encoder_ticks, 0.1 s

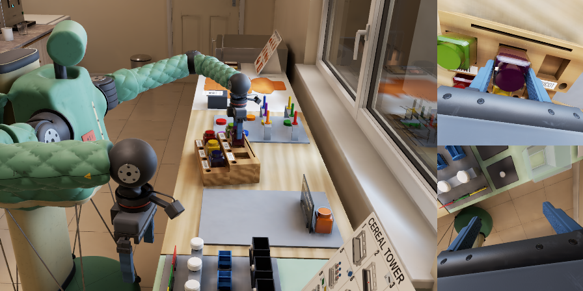R joints 14 110 -7 105 111 -92 12, 564 -686 292, 0 0 -100, 0 -100 0, 110. L joints 97 62 -89 122 96 -94 79, 639 289 145, 0 0 -100, 32 -95 0, 56. Torso joints 498. Base. Camera 825 -1337 860, -14 89 -43, 99 17 2
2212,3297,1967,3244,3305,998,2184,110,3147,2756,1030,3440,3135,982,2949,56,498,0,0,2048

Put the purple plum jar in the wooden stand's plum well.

2212,3297,1967,3244,3305,998,2184,110,3145,2758,1030,3442,3133,983,2949,44,498,0,0,2048
